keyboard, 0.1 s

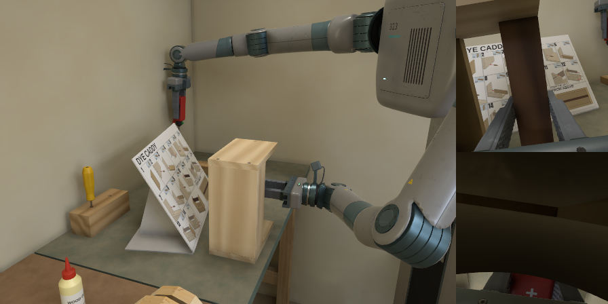R -215 296 1493, -5 100 2, 36 0 93, 42. L 62 403 958, -94 0 34, 34 0 94, 50. Base. Camera 538, 0 30 95, 100 0 0

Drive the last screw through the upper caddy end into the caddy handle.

R> x10 L> x10
